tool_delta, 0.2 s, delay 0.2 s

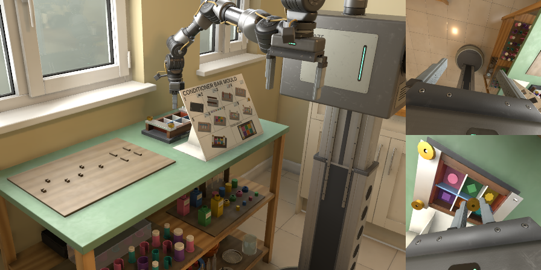R -119 574 1738, 0 100 0, -3 0 100, 27. L 213 241 869, 0 100 0, -76 0 65, 110. Base. Camera 693, 1 38 92, 100 -2 0

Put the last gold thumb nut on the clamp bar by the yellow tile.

R470585494500500422473 L500500500 B500500500
